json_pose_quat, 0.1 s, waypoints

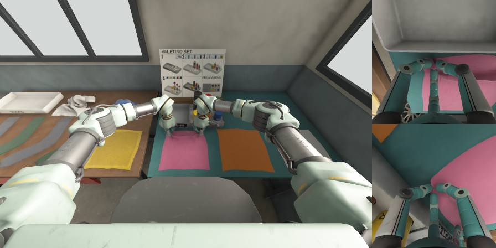R 570 -88 16, 0 0 -100, -52 85 0, 12, tips 0 -12 146, 12 7 147, -14 8 147. L 565 103 16, 1 0 -100, 51 -86 0, 11, tips 0 12 147, 12 -7 146, -12 -7 147. Base. Head 0 50. Camera 104 0 653, 64 0 -77, 0 -100 0
{"right": {"position": [0.570, -0.088, 0.016], "rotation": [0.001, -0.271, 0.963, 0.000], "gripper": 0.012, "thumb": [0.000, -0.012, 0.146], "index": [0.012, 0.007, 0.147], "middle": [-0.014, 0.008, 0.147]}, "left": {"position": [0.565, 0.103, 0.016], "rotation": [0.001, 0.964, 0.266, 0.002], "gripper": 0.011, "thumb": [0.000, 0.012, 0.147], "index": [0.012, -0.007, 0.146], "middle": [-0.012, -0.007, 0.147]}, "base": [0.000, 0.000, 0.000], "head": [-0.001, 0.871]}

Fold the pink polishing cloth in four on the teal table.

{"right": {"position": [0.565, -0.085, 0.014], "rotation": [0.000, -0.271, 0.963, 0.004], "gripper": 0.003, "thumb": [0.000, -0.007, 0.146], "index": [0.008, 0.004, 0.147], "middle": [-0.009, 0.006, 0.147]}, "left": {"position": [0.560, 0.100, 0.013], "rotation": [-0.001, 0.964, 0.266, 0.001], "gripper": 0.000, "thumb": [0.000, 0.007, 0.147], "index": [0.008, -0.005, 0.146], "middle": [-0.008, -0.004, 0.147]}, "base": [0.000, 0.000, -0.001], "head": [-0.019, 0.870]}
